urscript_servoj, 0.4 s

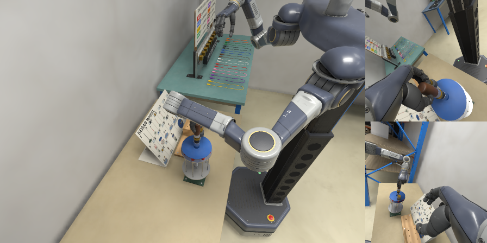R joints 85 67 -34 108 116 -102 -1, 332 -292 1371, 0 42 -91, 79 55 26, 56, tips 15 11 124, 24 82 125, 7 82 126, -10 40 66, -21 39 60. L joints 36 79 -88 71 115 -88 -90, 470 123 1129, 0 0 -100, 55 83 0, 23, tips 15 -28 124, 24 -67 125, 5 -66 125, -10 -42 56, -22 -42 51. Torso joints 780. Base. Camera 474 711 1753, 7 -71 -71, -100 -6 -4
servoj([1.4785, 1.1744, -0.5910, 1.8928, 2.0332, -1.7776, -0.0175]) # right
rq_move(107) # right
set_thumb([0.015, 0.011, 0.124]) # right
set_index([0.024, 0.082, 0.125]) # right
set_middle([0.007, 0.082, 0.126]) # right
set_ring([-0.010, 0.040, 0.066]) # right
set_little([-0.021, 0.039, 0.060]) # right
servoj([0.6292, 1.3731, -1.5277, 1.2404, 2.0123, -1.5320, -1.5692]) # left
rq_move(193) # left
set_thumb([0.015, -0.028, 0.124]) # left
set_index([0.024, -0.067, 0.125]) # left
set_middle([0.005, -0.066, 0.125]) # left
set_ring([-0.010, -0.042, 0.056]) # left
set_little([-0.022, -0.042, 0.051]) # left
set_torso([0.780])
set_base([0.000, 0.000, 0.0000])

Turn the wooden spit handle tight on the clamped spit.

servoj([1.4797, 1.1715, -0.5916, 1.8990, 2.0330, -1.7764, -0.0152]) # right
set_middle([0.007, 0.083, 0.126]) # right
servoj([0.3927, 1.4221, -1.5700, 1.0101, 1.9921, -1.8453, -2.1073]) # left
rq_move(233) # left
set_thumb([0.015, -0.046, 0.119]) # left
set_index([0.022, -0.055, 0.122]) # left
set_middle([0.006, -0.056, 0.121]) # left
set_ring([-0.010, -0.043, 0.056]) # left
set_little([-0.021, -0.041, 0.051]) # left
set_torso([0.781])
set_base([0.000, 0.000, -0.0001])
